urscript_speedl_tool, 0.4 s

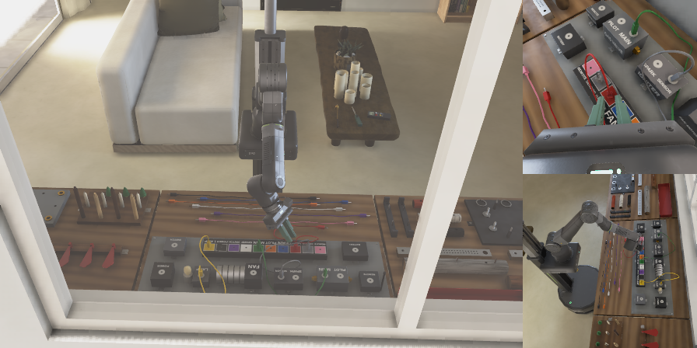R 110 1337 1305, 49 82 -30, -53 0 -85, 19. Base. Camera 1422, 0 63 78, 100 0 0

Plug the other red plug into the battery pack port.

speedl(in_tool([0.040, -0.001, -0.114, -0.22, -0.26, 0.36]), a=5)
rq_move(212)
set_base([0.000, 0.000, 0.000])
